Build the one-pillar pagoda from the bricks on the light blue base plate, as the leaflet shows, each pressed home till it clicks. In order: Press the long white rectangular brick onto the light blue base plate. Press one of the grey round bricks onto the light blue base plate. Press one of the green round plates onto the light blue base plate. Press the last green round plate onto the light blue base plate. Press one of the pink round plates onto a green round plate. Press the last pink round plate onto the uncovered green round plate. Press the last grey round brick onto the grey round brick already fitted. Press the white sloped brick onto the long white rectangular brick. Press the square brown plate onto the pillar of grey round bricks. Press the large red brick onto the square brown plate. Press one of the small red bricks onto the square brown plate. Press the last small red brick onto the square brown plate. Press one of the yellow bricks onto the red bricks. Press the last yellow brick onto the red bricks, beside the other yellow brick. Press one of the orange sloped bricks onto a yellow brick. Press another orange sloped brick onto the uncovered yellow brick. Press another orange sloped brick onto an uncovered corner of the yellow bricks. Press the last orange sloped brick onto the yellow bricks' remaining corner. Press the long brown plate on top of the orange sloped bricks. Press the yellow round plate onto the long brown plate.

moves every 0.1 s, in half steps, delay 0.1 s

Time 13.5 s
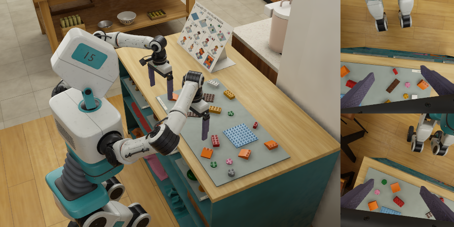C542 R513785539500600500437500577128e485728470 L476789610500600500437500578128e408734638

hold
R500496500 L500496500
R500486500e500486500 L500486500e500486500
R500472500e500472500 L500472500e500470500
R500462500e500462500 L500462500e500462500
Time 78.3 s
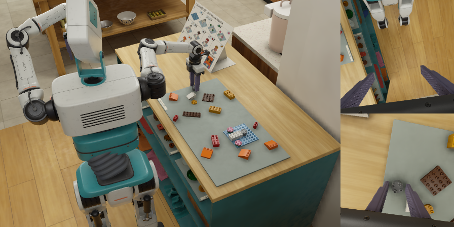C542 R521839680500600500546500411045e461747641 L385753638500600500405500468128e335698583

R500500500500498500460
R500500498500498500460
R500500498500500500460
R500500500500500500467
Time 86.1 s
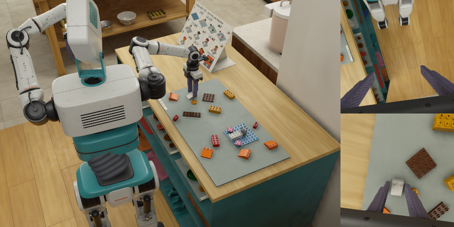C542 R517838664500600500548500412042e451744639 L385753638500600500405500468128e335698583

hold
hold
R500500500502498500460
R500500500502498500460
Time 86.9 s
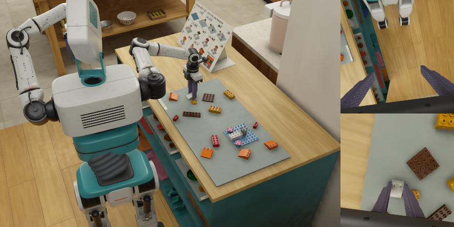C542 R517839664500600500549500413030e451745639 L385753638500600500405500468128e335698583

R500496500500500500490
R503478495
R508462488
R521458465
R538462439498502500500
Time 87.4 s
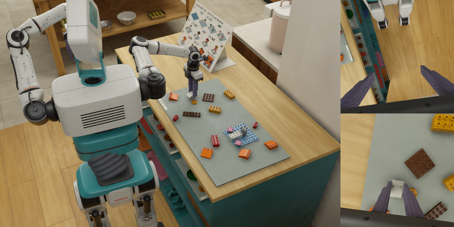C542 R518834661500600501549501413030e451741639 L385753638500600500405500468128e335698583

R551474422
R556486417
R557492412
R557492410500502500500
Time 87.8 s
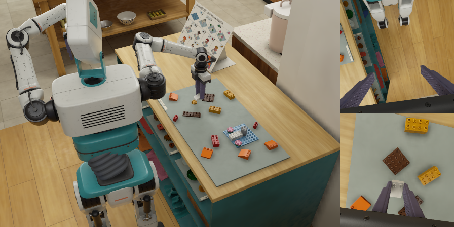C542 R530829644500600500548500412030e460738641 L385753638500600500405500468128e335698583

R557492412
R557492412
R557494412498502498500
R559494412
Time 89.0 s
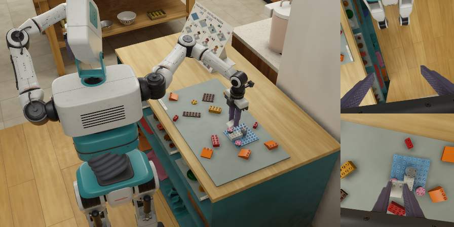C542 R566825588499600500546501411030e509740633 L385753638500600500405500468128e335698583

R514528479
R503526495
R500516500
hold
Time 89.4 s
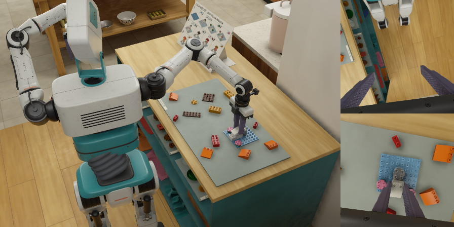C542 R570831582500600500545500411030e516741629 L385753638500600500405500468128e335698583

hold
hold
R503502503
R507504505
R505506503
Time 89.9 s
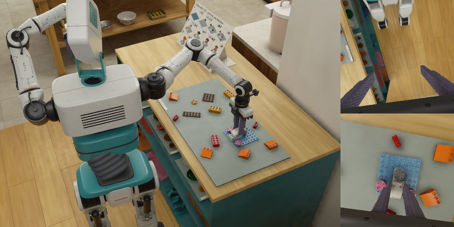C542 R570831582500600500545500411030e516742629 L385753638500600500405500468128e335698583

R502506500
R500508500
R500512500
R500516500
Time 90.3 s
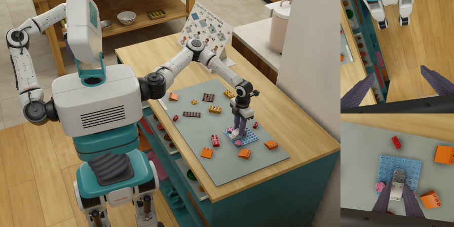C542 R571832582500600500545500411030e516742629 L385753638500600500405500468128e335698583

R500520500
hold
hold
R500508500
R500502500500500500511
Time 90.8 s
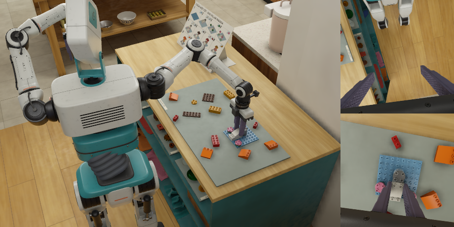C542 R571833582500600500545500411030e517742628 L385754638500600500405500468128e335698583

R500500500
hold
hold
hold
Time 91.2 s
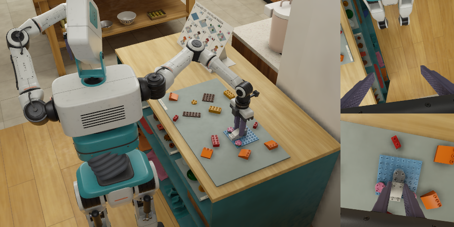C542 R571833582500600500545500411041e517742629 L385753638500600500405500468128e335698583

hold
R500496500
R498480502
R497462507500502500530
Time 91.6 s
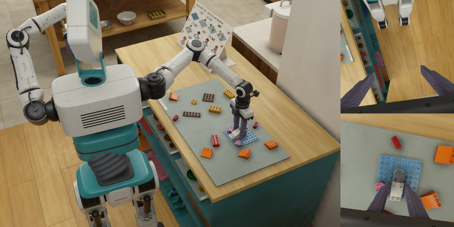C542 R571831582500600500545500411041e516741629 L385753638500600500405500468128e335698583

R487454527498506500500
R478456552498512500500
R469476574500520500500
R463500587500524502500
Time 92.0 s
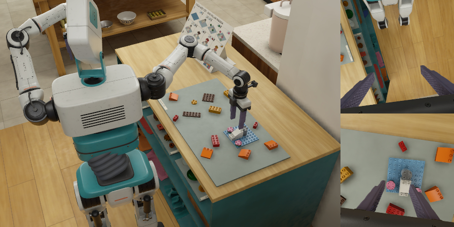C542 R566823593501600500536499407071e506738635 L385753638500600500405500468128e335698583

R463510594500524502500
R463512594500524500500
R462512592500524500500
R462512592502524500500
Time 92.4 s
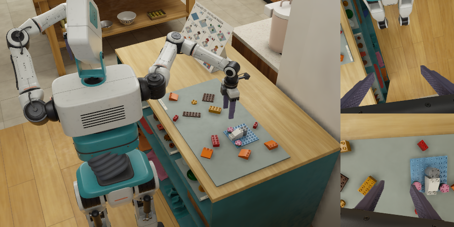C542 R558825614500600499518499402071e490738640 L385753638500600500405500468128e335698583

R462512592502524500500
R463512594500524500500
R463512594500524500500
R462512592502524502500
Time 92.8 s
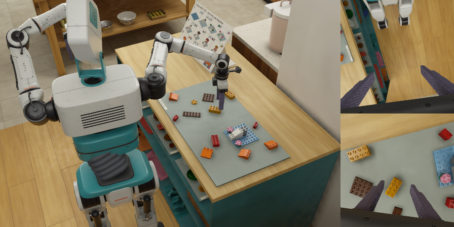C542 R550827632500600499502499400071e480739642 L385753638500600500405500468128e335698583

R463512587502522502500
R464512583500520500500
R470510572500518500500
R477506558502516500500
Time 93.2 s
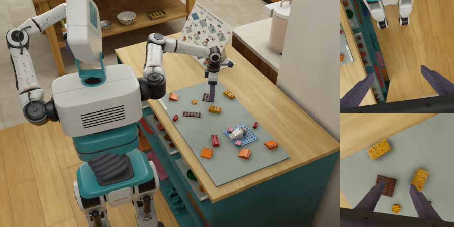C542 R542830651500600499486499401071e471741642 L385753638500600500405500468128e335698583

R484504540502512500500
R489502527
R495502513500502500500
hold
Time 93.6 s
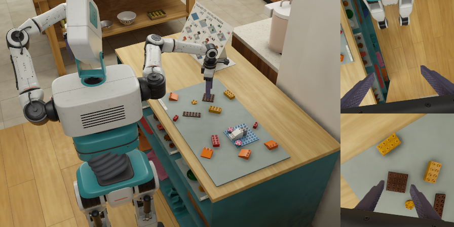C542 R539831659500600500478500402071e469743642 L385753638500600500405500468128e335698583

hold
hold
hold
R500512500
R502526500
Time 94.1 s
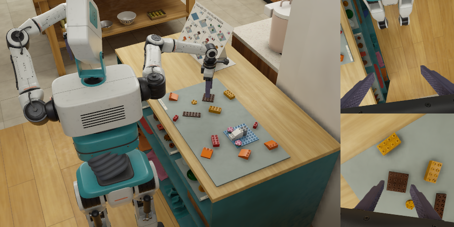C542 R539831660500600500478500402071e469743642 L385753638500600500405500468128e335698583

R502530500
R500528500502502500500
R500522500
R500516498500500500500
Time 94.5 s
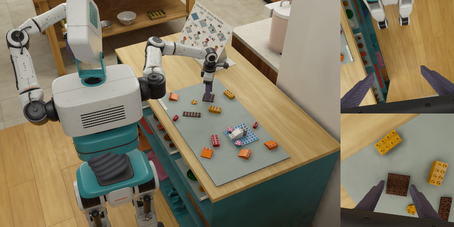C542 R539838660500600500477500403071e470746642 L385753638500600500405500468128e335698583

hold
hold
R500500500500500500460
R500500500500500500460
R502500500500500500460
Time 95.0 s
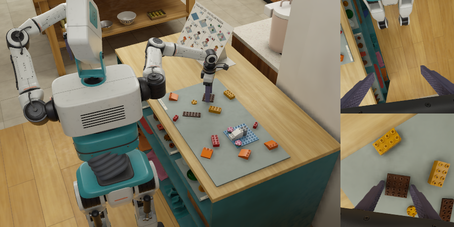C542 R539839659500600500478500403071e470747642 L385753638500600500405500468128e335698583

hold
R500500500500500500460
R500500500500500500490
R500496500500500500490
R501480496500500500490
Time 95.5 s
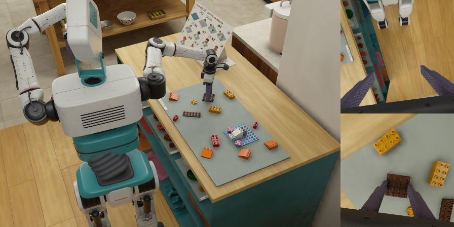C542 R539839659500600500478500403056e470747642 L385753638500600500405500468128e335698583

R505464487500496500500
R519462463500490500500
R532466438500484500500
R543476421500478502500
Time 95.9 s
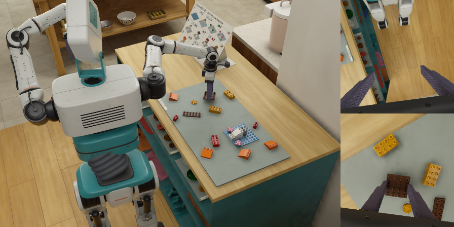C542 R541833655501600500481500402056e470743642 L385753638500600500405500468128e335698583

R547486414498476502500
R548490410498476500500
R546488410500476498500
R546488410500476498500
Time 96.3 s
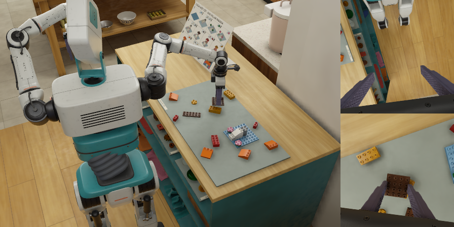C542 R553828634500600500501500400056e483740642 L385753638500600500405500468128e335698583

R546488410498476500500
R546490410498476500500
R548490410500476500500
R548488410500476500500
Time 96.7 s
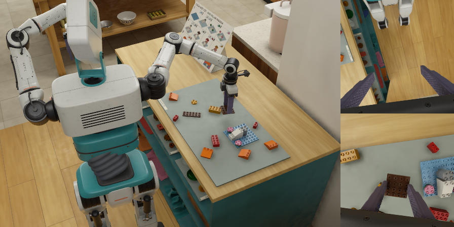C542 R562826616500600500517500402056e493739639 L385753638500600500405500468128e335698583

R547488412500476498500
R545488415500476498500e565508470
R542490420498478500500
R533496436498484500500
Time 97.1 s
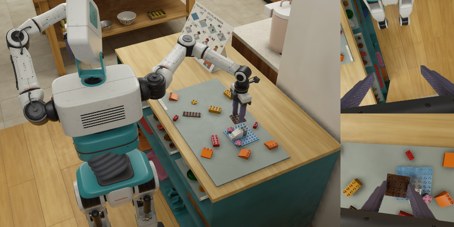C542 R572824597500600500535500407056e509739633 L385753638500600500405500468128e335698583

R525504454500488498500
R513514475
R503520493
R500514502
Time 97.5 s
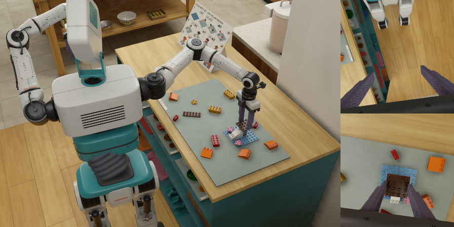C542 R578825586500600500544500410056e518741628 L385753638500600500405500468128e335698583

R500504500500500500500
R500500500
hold
hold
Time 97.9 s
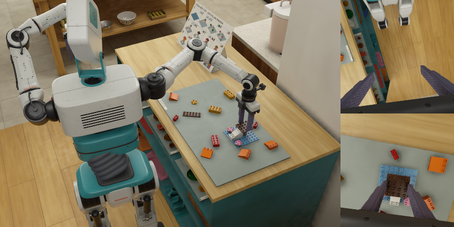C542 R578826586500600500544500410056e518741628 L385753638500600500405500468128e335698583

R500504500
R502508500
R502512500
R500518500
R500524500
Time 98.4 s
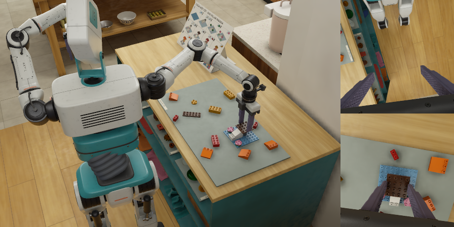C542 R578827586500600500544500410056e518741627 L385753638500600500405500468128e335698583

R498530500
R498526500
hold
hold
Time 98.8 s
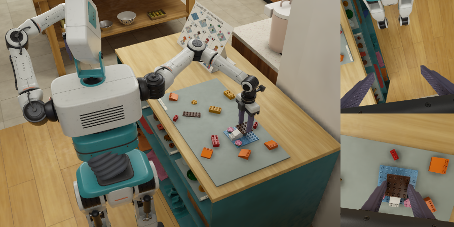C542 R578828586501600500544500410056e519741627 L385754638500600500405500468128e335698583

R500512500
R500502500500500500511
R500500500
hold
hold
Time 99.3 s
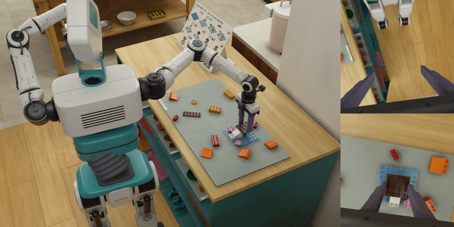C542 R578828586501600500544500410056e518741627 L385753638500600500405500468128e335698583

hold
hold
R498498498
R489486496500502502500
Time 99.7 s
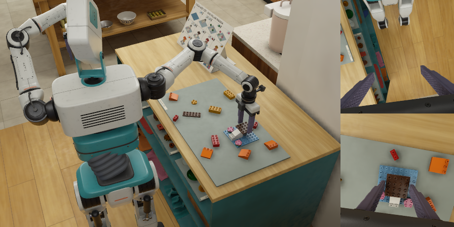C542 R578828586501600500544500410067e518741627 L385753638500600500405500468128e335698583

R476476493500506502510
R452482486500514502500
R430490476500520500500
R416498471500524500500
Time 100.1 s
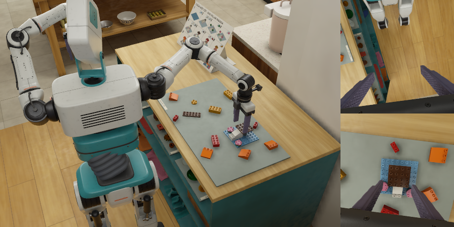C542 R568824582501600501535500406077e513739631 L385753638500600500405500468128e335698583

R409500468498526502500e465496520
R410504470498526502500e467500517
R418508472500524502500
R434516477500520502500
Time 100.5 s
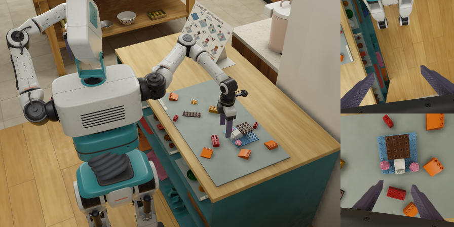C542 R551825576501600500518500402077e507738634 L385754638500600500405500468128e335698583

R454526483498514502500
R474528491498508502500
R489524496
R496514499
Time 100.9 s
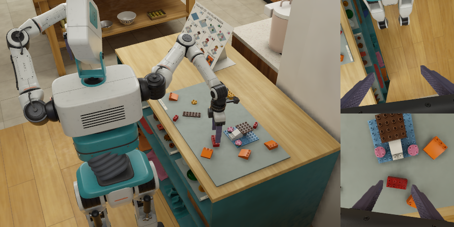C542 R542831573500600500509500400077e506738634 L385753638500600500405500468128e335698583

R500504500500500500500
hold
hold
R500512500
R500526502
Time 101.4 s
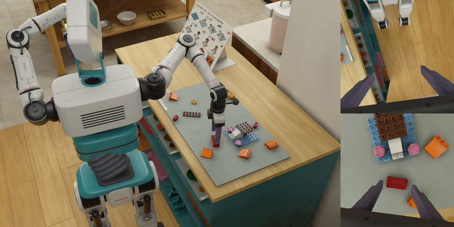C542 R542832573500600500509500400077e507738634 L385753638500600500405500468128e335698583

R500530502
R498526502
R500520500
R500514500
